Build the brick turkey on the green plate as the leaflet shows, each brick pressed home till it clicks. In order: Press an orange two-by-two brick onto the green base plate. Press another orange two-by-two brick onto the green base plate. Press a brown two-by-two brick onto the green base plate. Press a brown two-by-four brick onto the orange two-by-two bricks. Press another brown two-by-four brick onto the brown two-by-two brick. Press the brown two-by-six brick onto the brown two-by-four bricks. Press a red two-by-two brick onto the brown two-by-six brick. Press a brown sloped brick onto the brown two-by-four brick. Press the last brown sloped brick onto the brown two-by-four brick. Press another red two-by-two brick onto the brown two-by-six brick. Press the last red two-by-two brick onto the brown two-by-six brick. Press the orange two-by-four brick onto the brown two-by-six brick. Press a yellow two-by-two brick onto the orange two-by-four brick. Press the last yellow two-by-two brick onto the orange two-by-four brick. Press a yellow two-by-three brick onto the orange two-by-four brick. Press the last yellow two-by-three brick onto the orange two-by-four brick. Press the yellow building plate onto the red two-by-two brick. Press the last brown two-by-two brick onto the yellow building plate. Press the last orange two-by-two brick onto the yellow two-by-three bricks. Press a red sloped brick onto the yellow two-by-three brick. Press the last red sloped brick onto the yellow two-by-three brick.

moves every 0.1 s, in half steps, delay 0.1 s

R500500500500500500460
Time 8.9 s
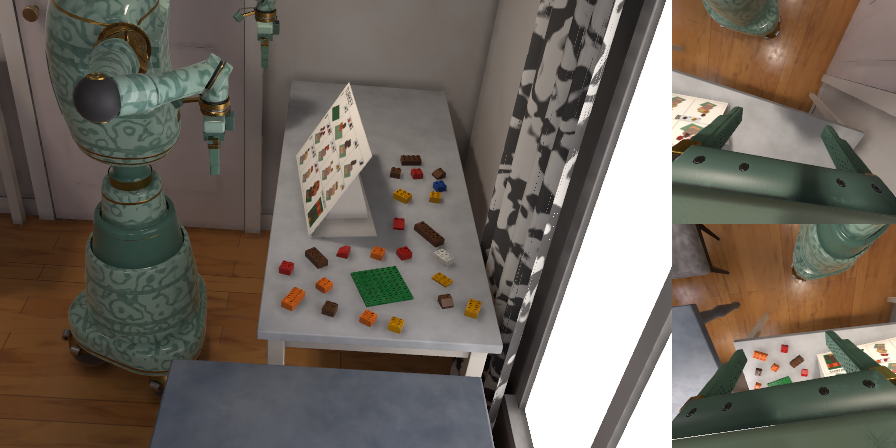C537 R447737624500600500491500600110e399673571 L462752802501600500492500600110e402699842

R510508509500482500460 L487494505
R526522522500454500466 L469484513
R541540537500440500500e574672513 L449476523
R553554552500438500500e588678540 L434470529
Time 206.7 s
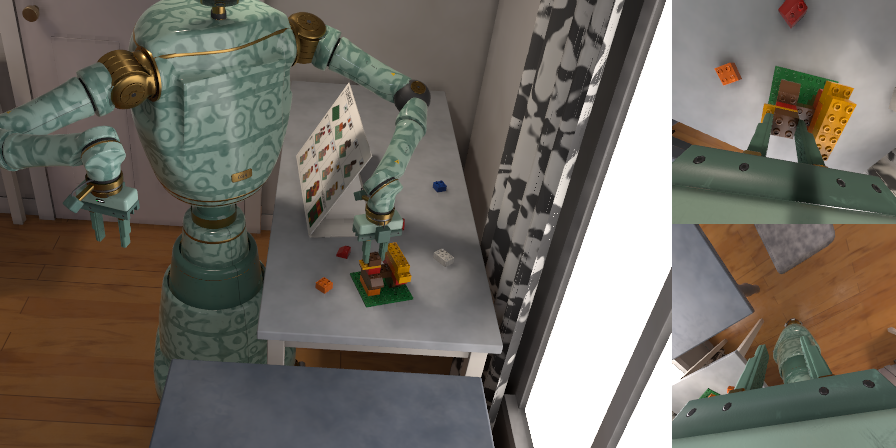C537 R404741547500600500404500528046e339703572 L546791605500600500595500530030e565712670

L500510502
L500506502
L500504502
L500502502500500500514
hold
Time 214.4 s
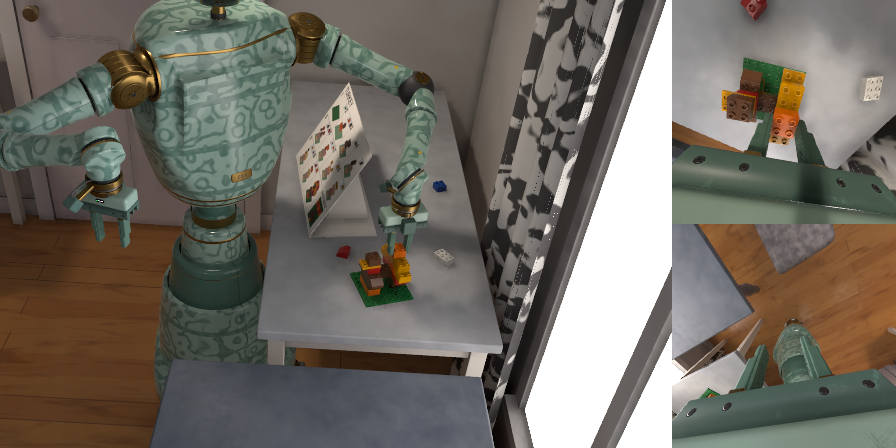C537 R404741547500600500404500528046e339703572 L561787610500600501596500529030e568709677

hold
hold
L500514502
L500504502
L500496502
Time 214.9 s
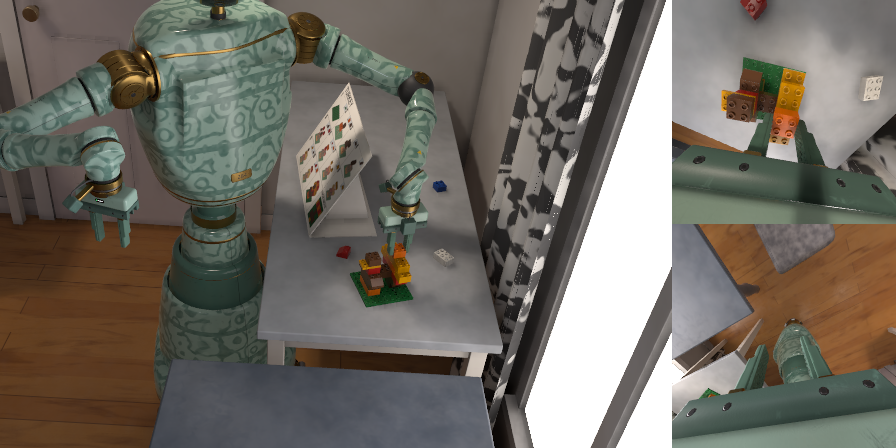C537 R404741547500600500404500528046e339703572 L561787610500600501596499529030e568709677

L500492502
hold
L502498502
hold
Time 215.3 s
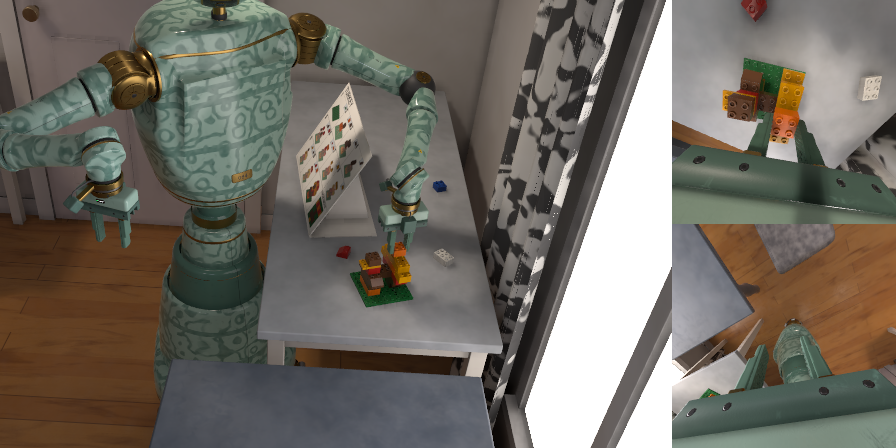C537 R405741547500600500404500528046e339703572 L561786610500600501596500529030e568709678

L502504500
L500506500500500498500
hold
L500506502
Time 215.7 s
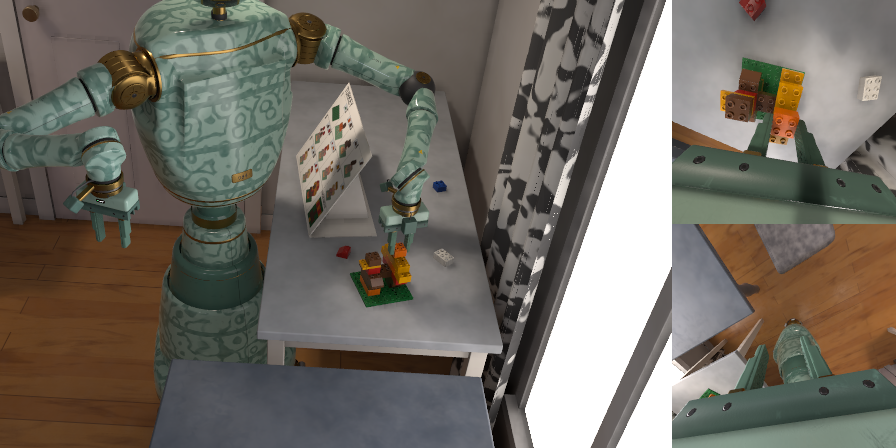C537 R405741547500600500404500528046e339703572 L561787610501600501596499529030e568709677

L500512502
L500516502
L500520502
L500516502
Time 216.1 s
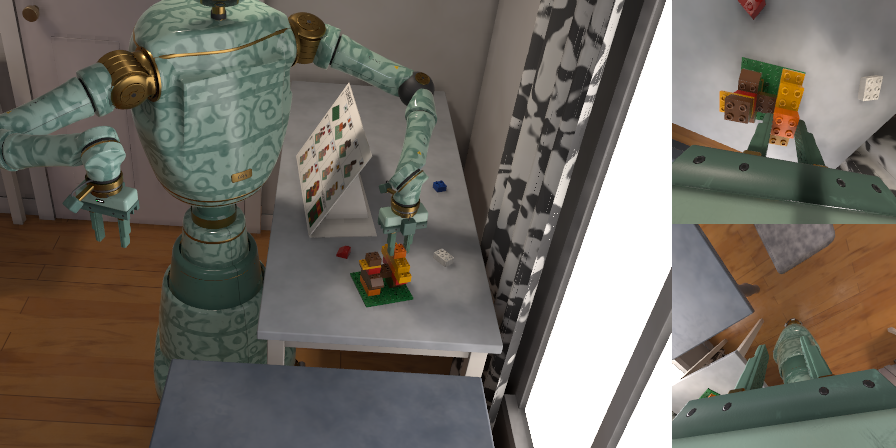C537 R404741547500600500404500528046e339703572 L561788610501600501596499529030e568710677

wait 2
L500510502
L500506502
L500504502
L500502502500500500515
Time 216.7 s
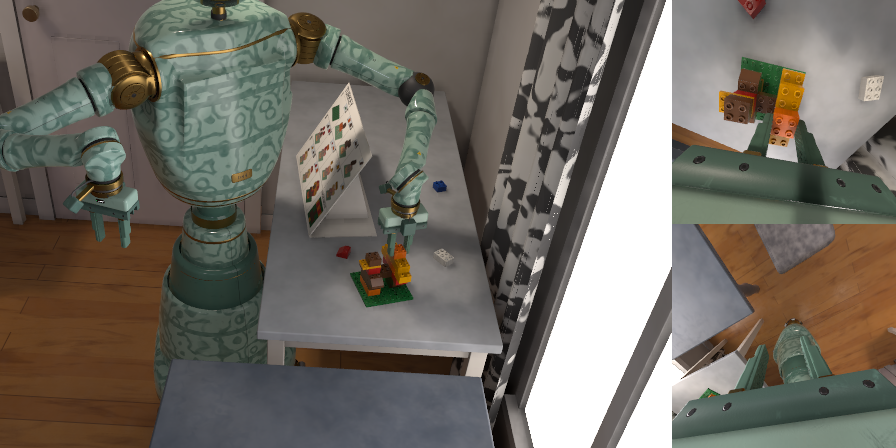C537 R405741547500600500404500528046e339703572 L561788610501600500596499529030e568710677

hold
L500498500
hold
L500496500
